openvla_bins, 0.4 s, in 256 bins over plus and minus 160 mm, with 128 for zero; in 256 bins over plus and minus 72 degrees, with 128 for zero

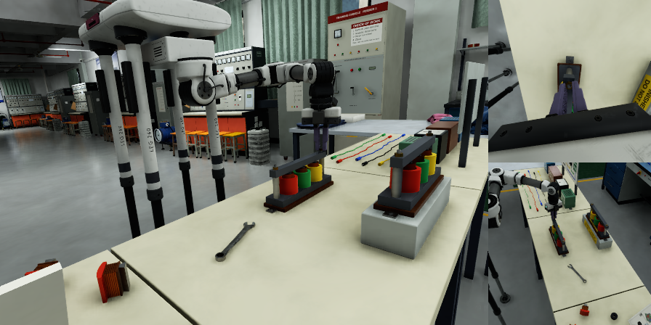R 246 -51 888, 7 97 25, 88 5 -47, 11. Base. Camera 312, -7 -97 -25

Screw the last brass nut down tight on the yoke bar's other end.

127 128 130 134 210 150 1 128 128 128
